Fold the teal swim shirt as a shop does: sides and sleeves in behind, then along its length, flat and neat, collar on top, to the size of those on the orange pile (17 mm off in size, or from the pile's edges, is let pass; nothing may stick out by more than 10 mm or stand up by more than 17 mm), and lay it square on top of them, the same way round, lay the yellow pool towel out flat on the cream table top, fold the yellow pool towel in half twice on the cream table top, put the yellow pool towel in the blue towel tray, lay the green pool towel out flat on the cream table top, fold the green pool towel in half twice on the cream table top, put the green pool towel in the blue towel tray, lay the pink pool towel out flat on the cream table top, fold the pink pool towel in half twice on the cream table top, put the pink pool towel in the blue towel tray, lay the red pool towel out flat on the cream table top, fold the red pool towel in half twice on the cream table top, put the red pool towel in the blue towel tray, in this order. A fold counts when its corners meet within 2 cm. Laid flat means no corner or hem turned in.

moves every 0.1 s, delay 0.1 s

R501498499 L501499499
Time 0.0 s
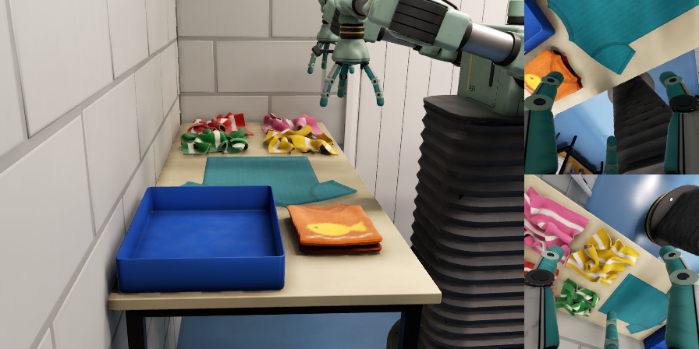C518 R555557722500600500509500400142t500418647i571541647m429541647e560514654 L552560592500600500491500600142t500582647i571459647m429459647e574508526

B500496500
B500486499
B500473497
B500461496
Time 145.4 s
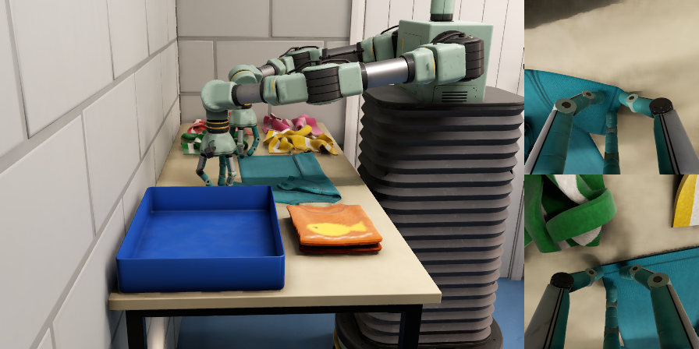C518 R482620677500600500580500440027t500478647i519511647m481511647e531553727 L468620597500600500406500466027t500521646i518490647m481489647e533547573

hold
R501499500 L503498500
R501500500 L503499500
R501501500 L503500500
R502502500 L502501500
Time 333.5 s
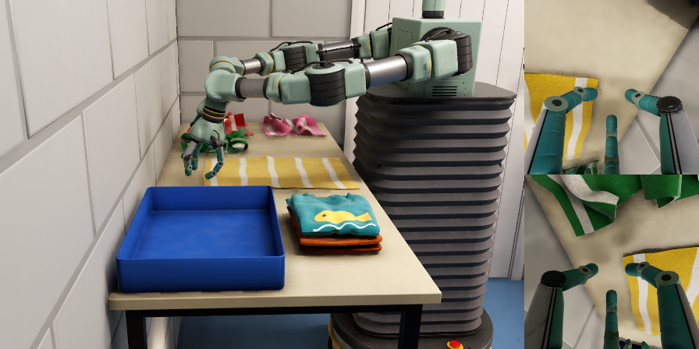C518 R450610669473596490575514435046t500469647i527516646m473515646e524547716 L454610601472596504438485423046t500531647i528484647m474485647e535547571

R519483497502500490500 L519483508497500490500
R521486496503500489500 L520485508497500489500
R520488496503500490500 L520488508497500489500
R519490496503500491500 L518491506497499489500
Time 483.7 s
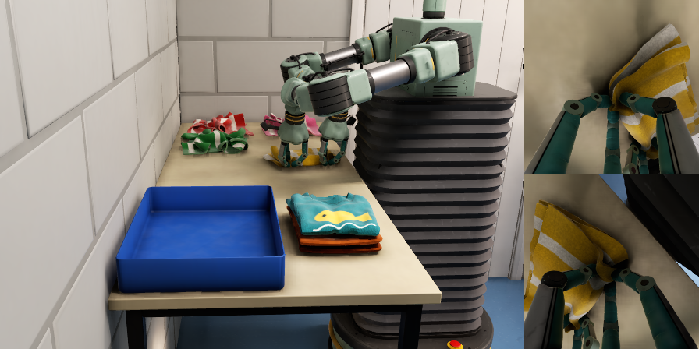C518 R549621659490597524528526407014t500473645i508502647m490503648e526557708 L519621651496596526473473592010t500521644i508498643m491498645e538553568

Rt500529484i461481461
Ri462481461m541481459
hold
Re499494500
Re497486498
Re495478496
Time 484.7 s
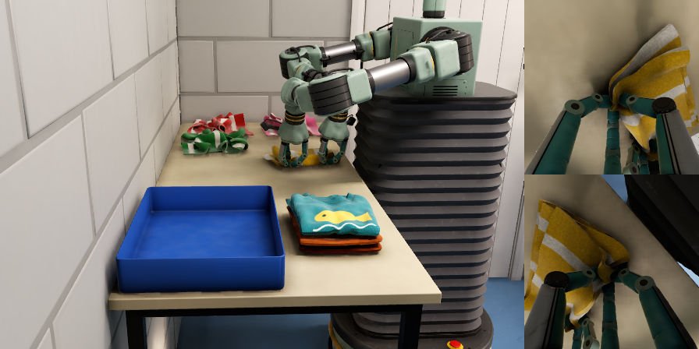C518 R549621659489596524528526408011t500477644i507501646m490501647e525550706 L519621651496596526473473592009t500520643i508499643m491498644e538553568

R500486509498503499500 L499485508497501499500
R499482509498502499500 L499482509497501499500m536518466
R498480509497502499500 L498480509497502499500
R498477509497502500500 L498477510497502499500
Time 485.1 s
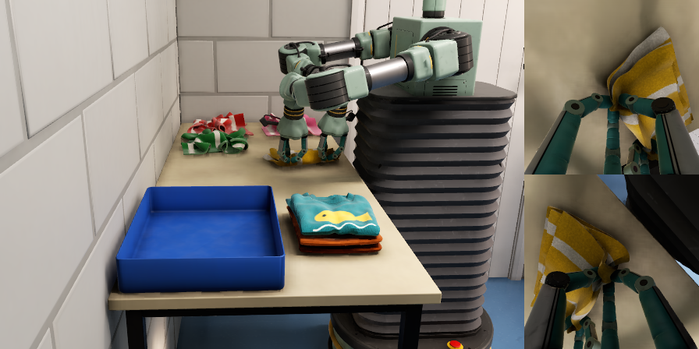C518 R549617661490597523526524407010t500478644i507501646m490500647e524547709 L519617653497597524473476593009t500519643i508499643m491498644e536549571

R498475509496503499500 L498475510496502499500
R497472510495503499500t500527485 L497473512495502499500
R496470510495502499500 L496471513494502499500
R495468511494502499500 L495469513494502499500
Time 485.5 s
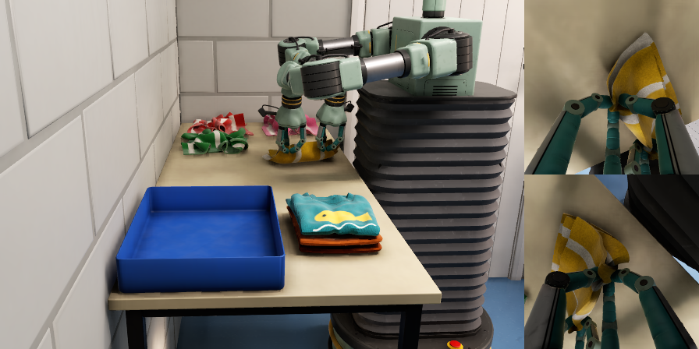C518 R548610664492598519524520405010t500478644i507501646m490501647e524542715 L518610656499598520475480595009t500519643i508499643m491498644e533543576

R495467511494502498500 L495467513494502499500
R494466510493502498500 L494467512493502498500
R493466508493502498500 L493466511493502498500
R492466505494502499500 L492466508494502499500
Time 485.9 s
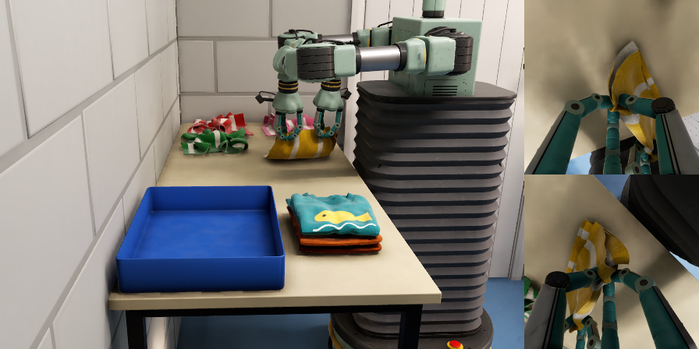C518 R546600667494599512522513403010t500478644i507501646m490501647e524537724 L516601660500599513477487596008t500519643i508498643m491498644e530534583

R490466502494503499500 L490466505494503499500
R488466498495503500500 L488466500495503500500
R485466494495503501500e503477509 L486466496495503501500
R482466489496503503500m541481459 L482466492495503503500
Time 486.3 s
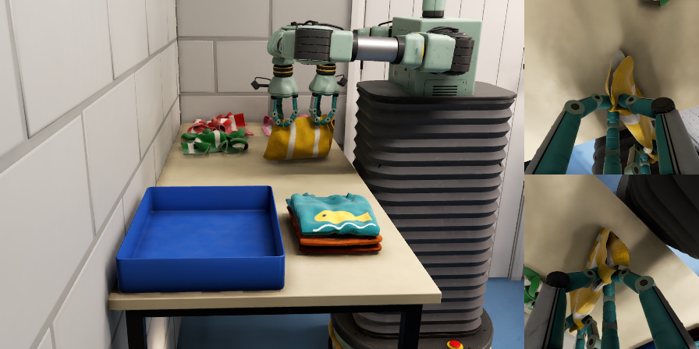C518 R543590668495600505520506402010t500478644i507501646m490501647e525532731 L513590662502600507479494598008t500519643i508498643m491498644e529525590

R479466484496504504500 L479465489495504504500m537518465
R476467481496504506500 L475466486496504506500
R474469478496504506500 L473467483496504506500
R472473477496504507500 L472472481497504507500i467517469
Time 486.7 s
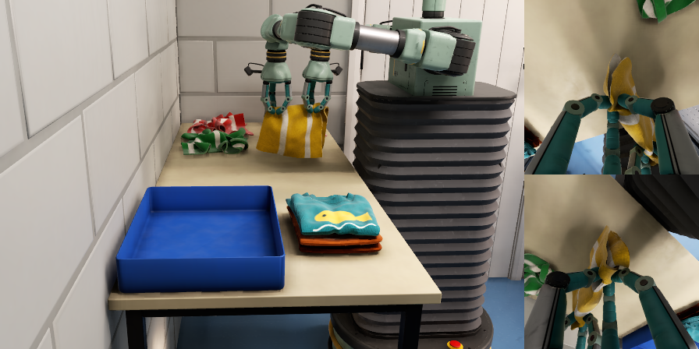C518 R536579664492600501516503401010t500478644i507501646m490501647e525524731 L506580659499600501483498599008t500518643i507498643m491497645e530515592

R472478477497503507500 L471476481497503507500
R471483478498503507500m541481459 L470482481498503507500
R472488479498503506500 L470487482498502507500
R471491479499502506500 L470491482499502506500m537519465
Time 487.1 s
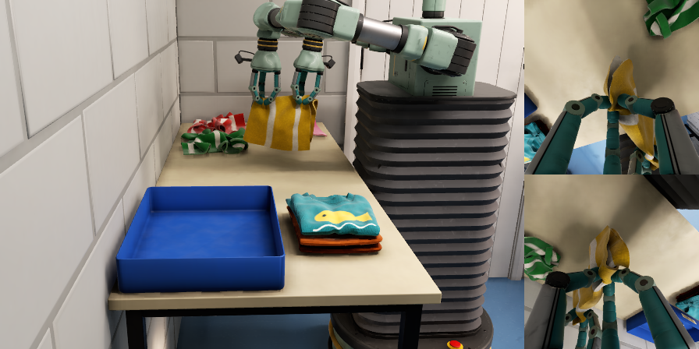C518 R527572657484599498512500401010t500478644i507501646m490501647e525518726 L496572653491600499487500599008t500518643i507498643m491497645e532509590

R471493479499502506500 L471493482499502506500i467517468
R471494479499502506500 L471493482499502506500
R471494479499502506500 L471494481499502506500
R471494480499502505500 L470494481499502506500
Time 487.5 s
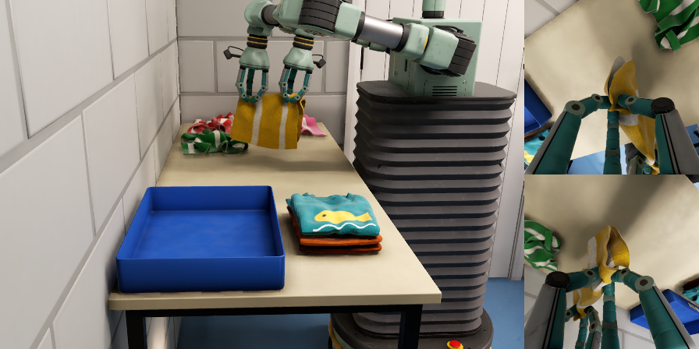C518 R517570650479598498510500400010t500478644i507501646m490501647e525516721 L486570647485599498489501599008t500518643i507498643m490498645e533507589

R471495480499502505500 L470495481499502506500
R471496480499502505500 L470496482499502506500
R471496480499502505500 L471496482500502506500
R472496481499502505500 L471497482500502505500
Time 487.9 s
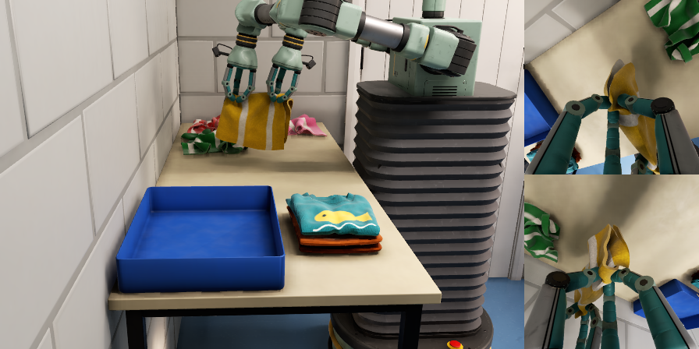C518 R507569644474596498508500400010t500478644i507500646m491501647e525515715 L476568641479598497491501600008t500518643i507498643m490497645e533508588

R473496482499502505500e501496479 L472497482500501505500
R473497482500501505500 L472497483499501505500
R474497482500501505500 L473497483499501505500m538519464
R475497483499501505500 L474497484499501505500
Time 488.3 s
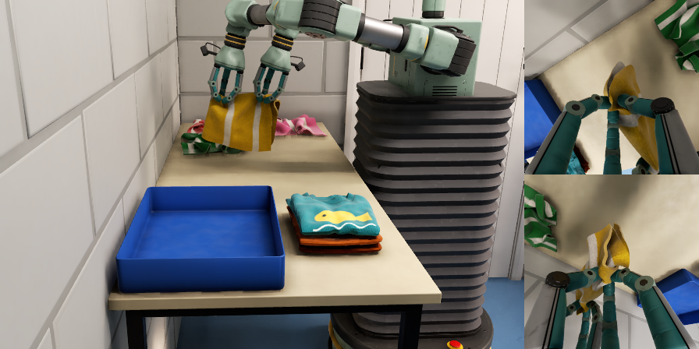C518 R497568638469595498506500400010t500478644i507500646m491501647e525513709 L466568635474597498492501600008t500518643i507498643m490497645e532509588

R476497484499501505500 L476497484500501505500
R477497485499501504500 L477498485500501505500
R479498486500501504500 L479498486500501505500
R481498487500501503500 L480499487500501504500
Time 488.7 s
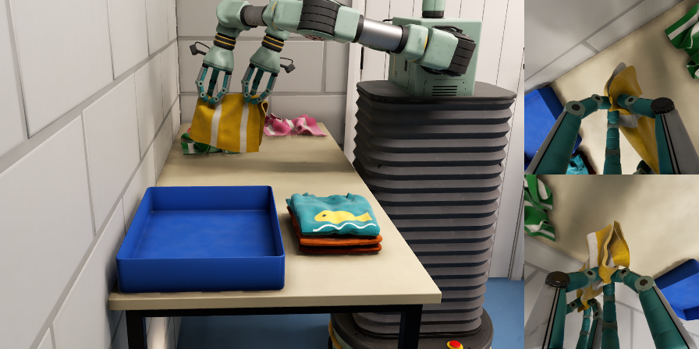C518 R489568632465594498505500400010t500478644i507500646m490501647e525514702 L458567630470595498494501600008t500518643i506498643m490497645e532510588

R483498488500501503500 L482498489500501504500
R485498490500501503500 L484498490
R487499491 L487498492499500503500
R491499494 L492499495
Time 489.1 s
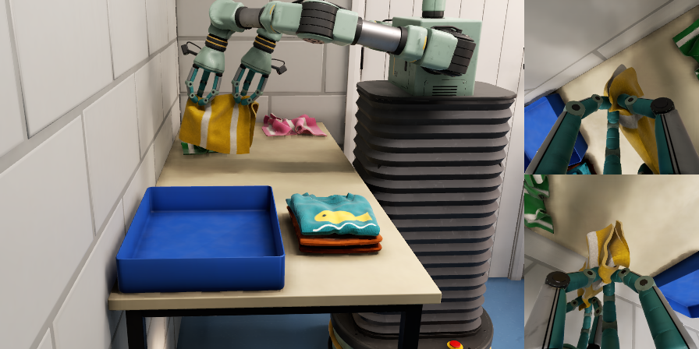C518 R482567628462593498504500400010t500478644i507500646m490501647e526514696 L451567626466594498495500600007t500518643i506497643m490497645e531512590

hold
R500498499499500501500 L500499499500500501500
hold
R502498501
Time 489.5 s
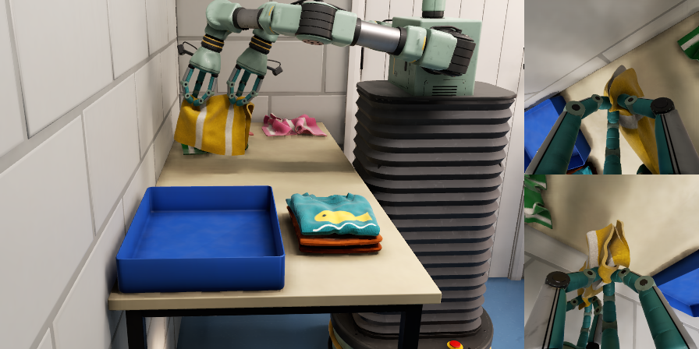C518 R479567626461592498504500400010t500478644i507500646m490501647e527515694 L449567625465594497495501600007t500518643i506497643m490497645e531513591

hold
hold
hold
hold
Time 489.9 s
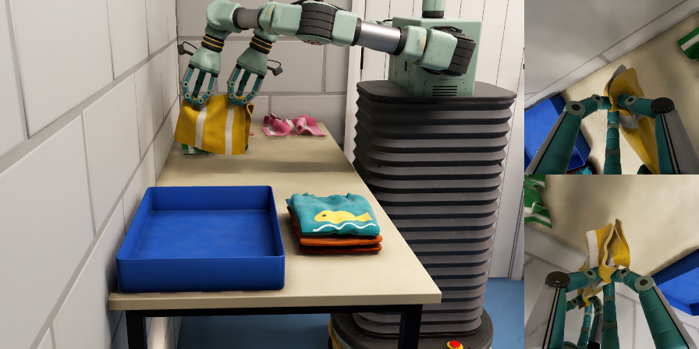C518 R479567626461592498505500400010t500478644i507500646m490501647e526515694 L449567625465594498495500600007t500518643i506497643m490497645e531513590

hold
hold
hold
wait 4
B500502500
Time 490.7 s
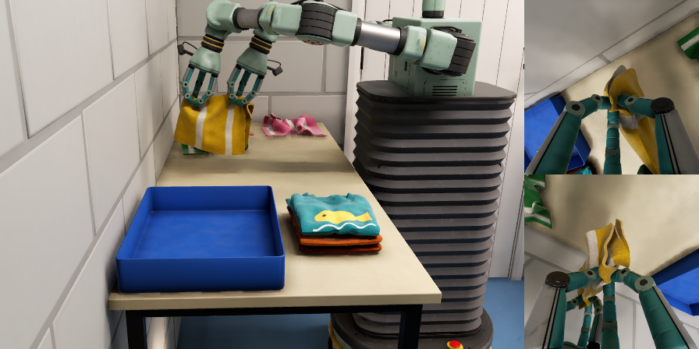C518 R479567626461592498505500400010t500478644i507500646m490501647e526515694 L449567625465594498495500600007t500518643i506497643m490497645e531513590

B500509500
B500519500
B500529499
B501539499
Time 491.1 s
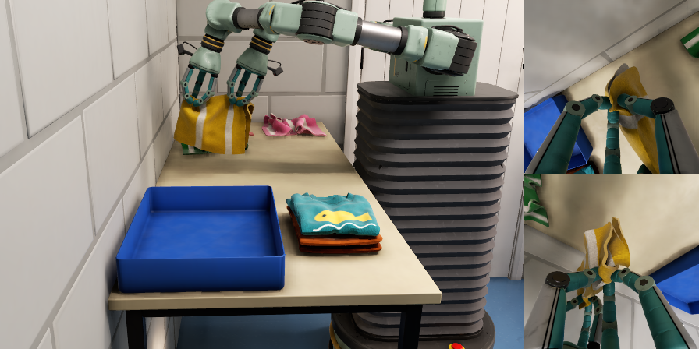C518 R480567623461592497505499400010t500478644i507500646m491501647e527515690 L449567621465594497495501600007t500518643i506497643m490497645e531513587

B501548499
L501499498 B501555499
B500559499
B500562499
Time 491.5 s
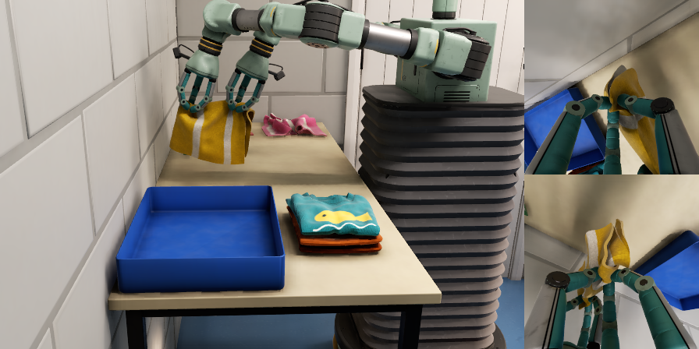C518 R480567601461592498504499400010t500478644i507500646m491500647e527515671 L449567599465594498495501600007t500518643i506497643m490497645e531513567

B501564499
B501563499
B501560499
B501556499
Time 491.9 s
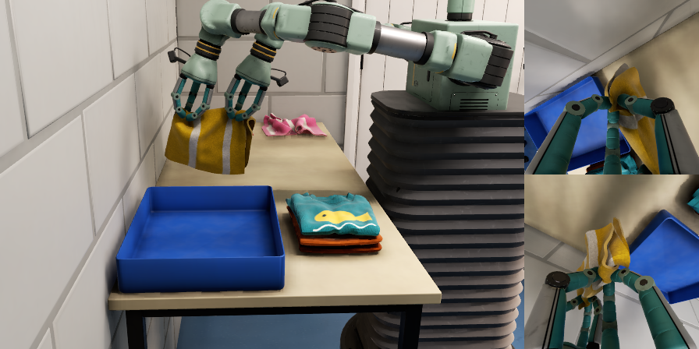C518 R481567574461592498504500400010t500478644i507500646m491500647e528515645 L450567573465594498495500600007t500518643i506497643m490497645e532513541

B501550499
B500541499
B500532499
B500522499
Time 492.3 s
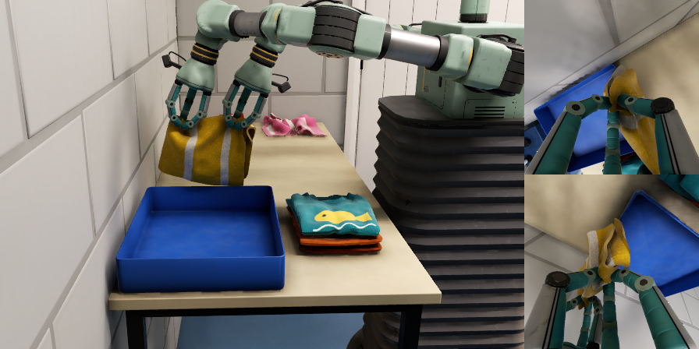C518 R481568554461592499504500400010t500478644i507500646m491500647e529515624 L450567553465594498496500600007t500518643i506497643m490497645e532513520

B500512500
hold
hold
hold
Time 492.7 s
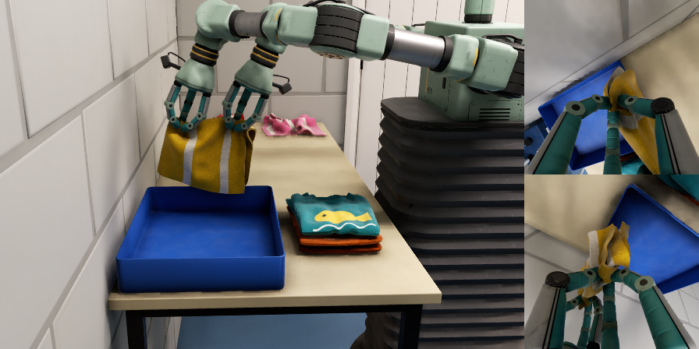C518 R481567550461592498504500400010t500478644i507500646m491500647e529515618 L451567549465594498496500600007t500518643i506497643m490497645e533513514

hold
hold
L502499499
R501498501
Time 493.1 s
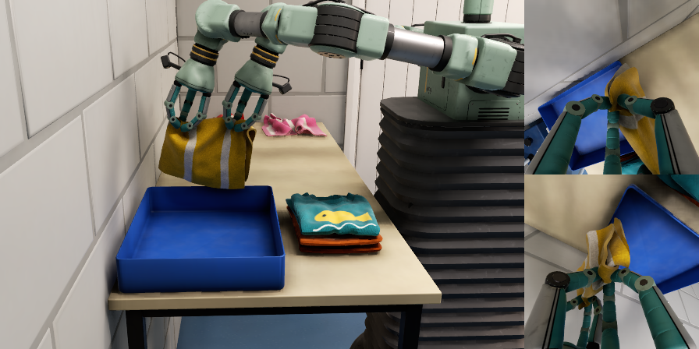C518 R481567550461592498504500400010t500478644i507500646m491500647e529515618 L451567549465594498496500600007t500518643i506497643m490497645e533513514

hold
hold
hold
L502498501
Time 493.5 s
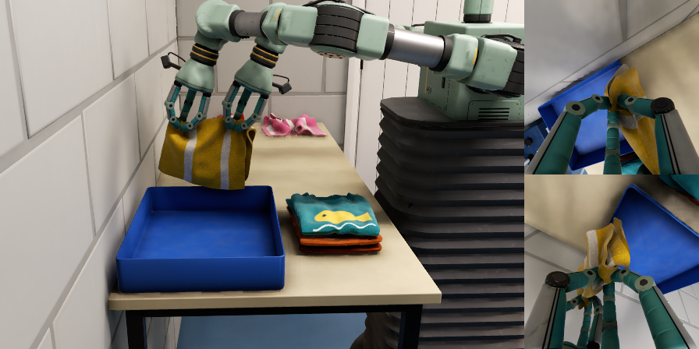C518 R481567550461592498504500400010t500478644i507500646m491500647e529515618 L451567549465594498496500600007t500518643i506497643m490497645e533513514

hold
hold
hold
hold
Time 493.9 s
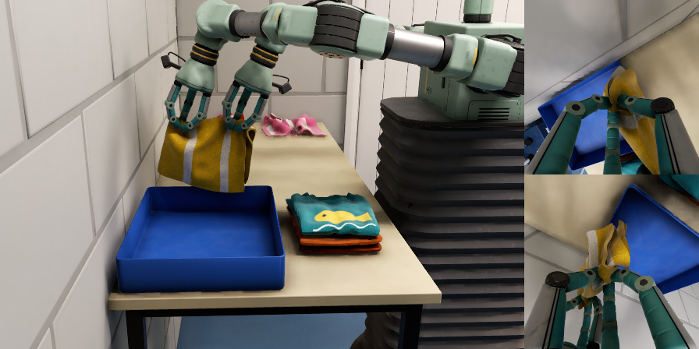C518 R481567550461592498504500400010t500478644i507500646m491500647e529515618 L451567549465594498496500600007t500518643i506497643m490497645e533513514

hold
hold
hold
hold
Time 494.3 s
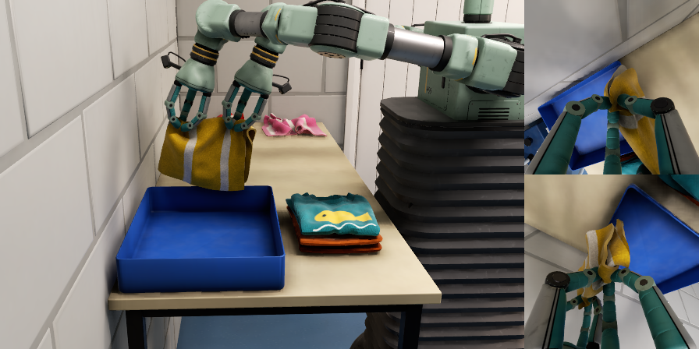C518 R481567550461592498504500400010t500478644i507500646m491500647e529515618 L451567549465594498496500600007t500518643i506497643m490497645e533513514

hold
hold
hold
hold
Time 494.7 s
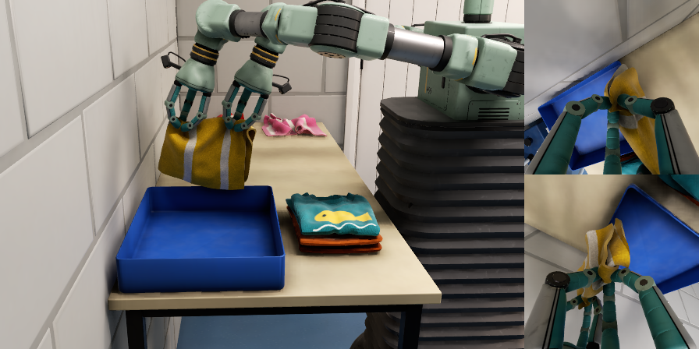C518 R481567550461592498504500400010t500478644i507500646m491500647e529515618 L451567549465594498496500600007t500518643i506497643m490497645e533513514

hold
hold
hold
hold
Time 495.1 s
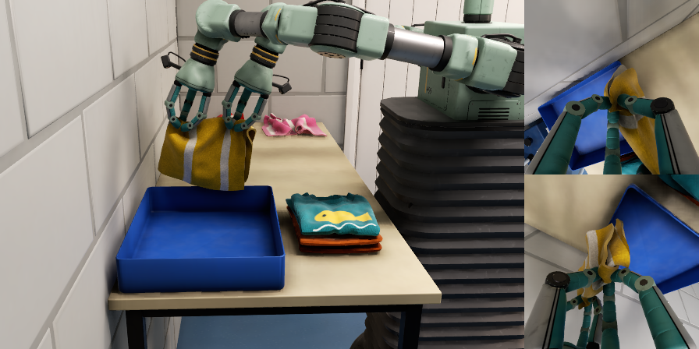C518 R481567550461592498504500400010t500478644i507500646m491500647e529515618 L451567549465594498496500600007t500518643i506497643m490497645e533513514

hold
R502499498 L502499497
R503499494 L502500493
R503500490 L503501489
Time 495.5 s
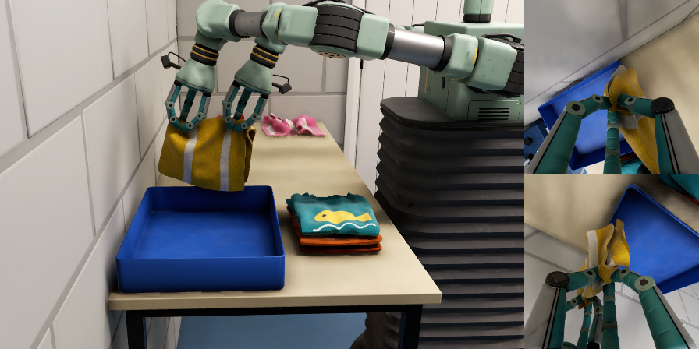C518 R481567550461592498504500400010t500478644i507500646m491500647e529515618 L451567549465594498496500600007t500518643i506497643m490497645e533513514

R503500487500500501500 L503501487
R504501485 L503502485
R504502484 L503503485
R504503486500500501500 L503505486
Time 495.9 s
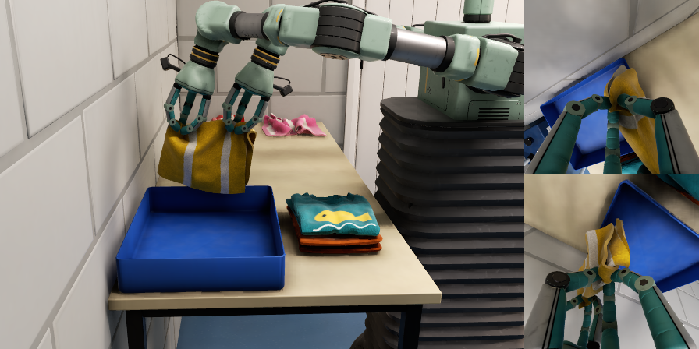C518 R482568546460592498504500400010t500478644i507500646m491500647e530515614 L451568544465594498496500600007t500518643i506497643m490497645e533513510

R503504487 L503506487
R503506491 L503508490500500500500
R502508494 L502509493500500499500
R502511497 L502512496
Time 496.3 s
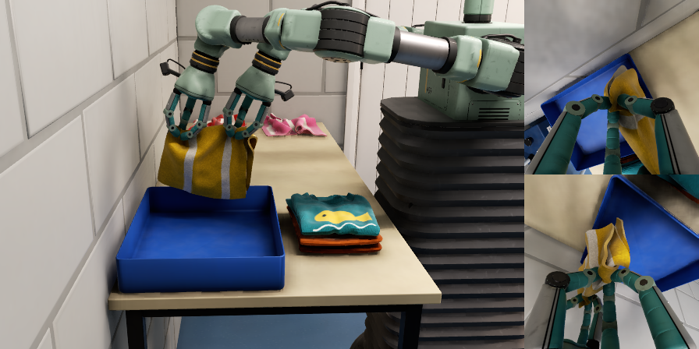C518 R482570541460592498504500400010t500478644i507500646m491500647e531517609 L452570540465594498496500600007t500518643i506497643m490497645e534514506

R502514499 L501515499500500499500
R502519500499500500500 L501518500499500499500
R502522500498499500500 L501522500499500499500
R502524501 L502524500498500499500
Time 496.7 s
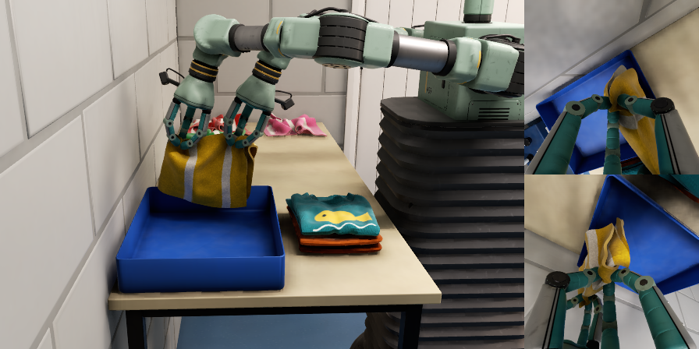C518 R482575541460592498504500400010t500478644i507500646m490500647e531520608 L452576539467594498496501600007t500518643i506497643m490497645e533517506

R502525501498500500500 L502525500
R502524500497500500500 L502525500498500499500
R502523498497500500500 L502524499498500500500
R502521495497500500500 L501522497497499500500
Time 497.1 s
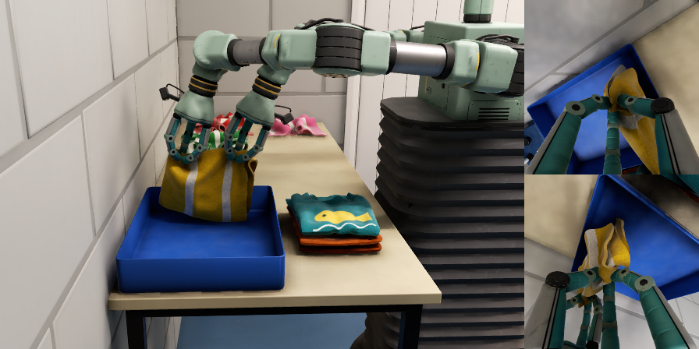C518 R482584540460592495505497400010t500478644i507500646m490501647e530526609 L452584539468595496496502600007t500518643i506497643m490497645e533521506

R502521492497499500500 L502521494497499500500
R502520489496499500500 L502520491496499500500
R502519487496499500500 L502519488496500500500
R502518485496500500500 L502519485496500500500
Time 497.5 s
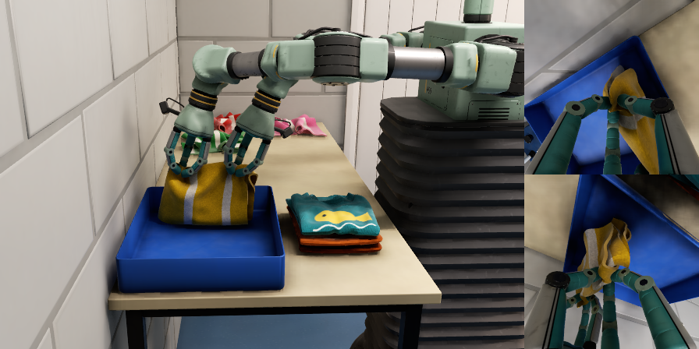C518 R482591537461592492506494400010t500478644i507500646m490501647e530532609 L452591537468595493495506600007t500518643i506497643m490497645e532525507

R503518484496500500500 L502518484496499500500
R503517484496500500500 L502518483496499500500
R503517486496499500500 L503517484496499500500
R502516487 L503517485
